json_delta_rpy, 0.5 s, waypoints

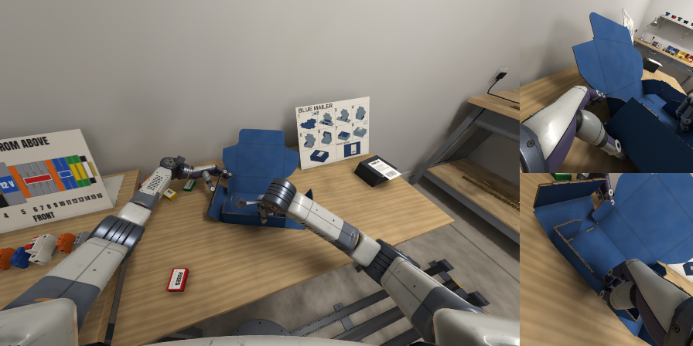R 458 -16 48, -22 0 -98, 96 19 -22, 0, tips 19 41 124, 24 55 125, 4 50 124, -11 46 120, -27 51 109. L 631 158 47, -43 -72 -55, -86 52 -1, 96, tips 16 12 123, 20 -105 124, 4 -107 126, -12 -107 122, -28 -101 104. Base. Head 0 45. Camera 131 0 616, 71 0 -71, 0 -100 0

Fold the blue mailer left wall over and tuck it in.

{"right": {"position": {"x": -3.0, "y": -0.2, "z": -7.3}, "rotation": {"roll": -0.2, "pitch": 0.8, "yaw": 0.4}, "thumb": {"thumb_x": 1.8, "thumb_y": 36.9, "thumb_z": -21.9}, "index": {"index_x": -4.7, "index_y": -20.0, "index_z": -9.4}, "middle": {"middle_x": 1.1, "middle_y": -9.4, "middle_z": -4.7}, "ring": {"ring_x": 0.3, "ring_y": -1.6, "ring_z": -0.8}, "little": {"little_x": -0.8, "little_y": 0.8, "little_z": 0.0}}, "left": {"position": {"x": -37.2, "y": -14.4, "z": 5.0}, "rotation": {"roll": -4.2, "pitch": 4.7, "yaw": -0.2}, "thumb": {"thumb_x": 0.9, "thumb_y": -2.6, "thumb_z": 0.5}, "index": {"index_x": 1.0, "index_y": -1.4, "index_z": -0.6}, "middle": {"middle_x": 0.1, "middle_y": 0.0, "middle_z": 0.0}, "ring": {"ring_x": -0.5, "ring_y": -0.1, "ring_z": -0.2}, "little": {"little_x": -0.8, "little_y": -3.2, "little_z": -2.1}}, "base": {"forward": 0.0, "left": 0.1, "turn_left": 0.0}}
